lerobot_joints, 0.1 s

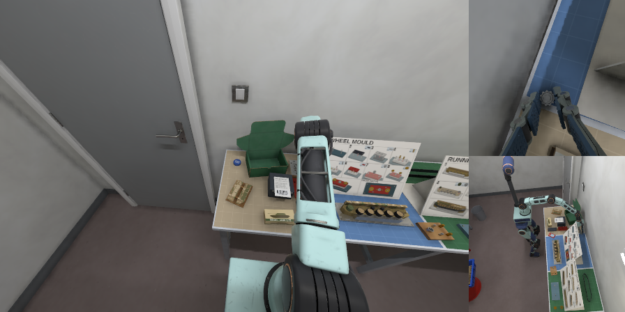R joints 6 73 -18 53 -2 38 49, 734 -255 39, 22 -35 -91, -83 -55 1, 24. Torso joints 410. Base. Head 6 46. Camera 1 143 748, 69 7 -72, 10 -100 0
{"j1.pos": 5.6, "j2.pos": 72.9, "j3.pos": -18.4, "j4.pos": 53.2, "j5.pos": -1.5, "j6.pos": 37.9, "j7.pos": 48.8, "grip.pos": 17, "t1.pos": 410.0, "forward.pos": 0.0, "left.pos": 0.0, "turn_left.pos": 0.0, "pan.pos": 5.7, "tilt.pos": 45.9}

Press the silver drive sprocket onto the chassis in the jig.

{"j1.pos": 4.1, "j2.pos": 68.2, "j3.pos": -18.6, "j4.pos": 58.4, "j5.pos": -1.8, "j6.pos": 37.5, "j7.pos": 48.4, "grip.pos": 0, "t1.pos": 410.1, "forward.pos": 0.0, "left.pos": 0.1, "turn_left.pos": 0.0, "pan.pos": 5.7, "tilt.pos": 45.8}
